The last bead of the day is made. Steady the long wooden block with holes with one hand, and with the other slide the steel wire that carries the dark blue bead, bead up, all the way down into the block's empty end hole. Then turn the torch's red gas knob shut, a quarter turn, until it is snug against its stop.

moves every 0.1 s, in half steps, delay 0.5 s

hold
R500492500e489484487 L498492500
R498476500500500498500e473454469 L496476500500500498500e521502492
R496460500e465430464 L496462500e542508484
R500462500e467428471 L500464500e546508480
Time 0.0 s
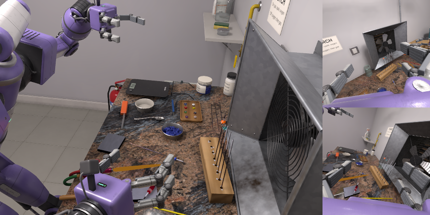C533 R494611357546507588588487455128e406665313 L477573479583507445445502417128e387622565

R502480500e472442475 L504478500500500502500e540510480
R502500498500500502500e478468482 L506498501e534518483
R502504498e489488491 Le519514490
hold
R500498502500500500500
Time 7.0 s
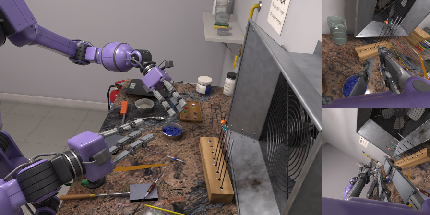C533 R489611383574501567523594473025e371619299 L521637455559548435460448425021e412622537

R512520539493512531500 L512514505491490513500
R515528552488512541500 L515516508486486517500
R520536558484512545500 L519518508484484521500
R522538558480510544500 L519520508486484521500
R523542554475508546500 L517520508486484519500
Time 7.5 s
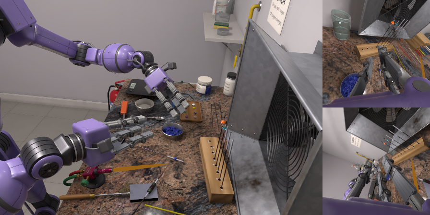C533 R490613391577514563505596472025e374630308 L523639456560549436468441426021e413622535

R521544554471506545500 L517520510486484519500
R521546552470502543500 L517520510486484519500
R523550552470498543500 L517518508486484519500
R521554550470494541500 L517518508486484519500
R519556550470490539500 L517518508486484519500
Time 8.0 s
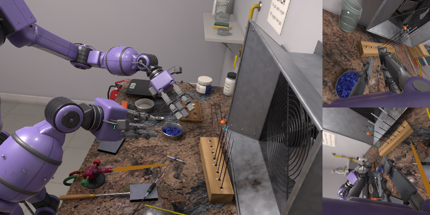C533 R494622405571550550467586461025e397638324 L527644458559551438489428431021e415624532

R520558546470484535500 L517518508486484521500
R520558544471480533500 L517518508486484519500
R516562540471476531500 L515516508488486517500
R514564538471472527500 L512514505489488515500
R513558531476472524500 L512510505491490513500
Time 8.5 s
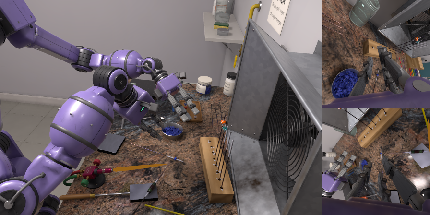C533 R500636420543585530439552440025e428627340 L532650460559553440513420442021e417626528

R509550527480474520500 L508510505493492509500
R506538519485480513500 L506506503495494506500
R503524512491488507500 L502506500498496504500
R502512504496494504500
L500500500500500502500
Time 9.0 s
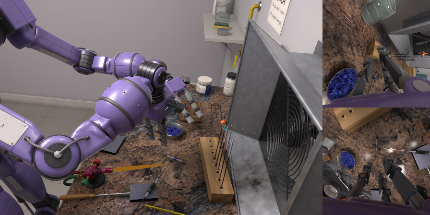C533 R505653431511599509446514417025e445615361 L536654462558555440534417455021e420627525

L500500500
hold
hold
R502506500
R502516500
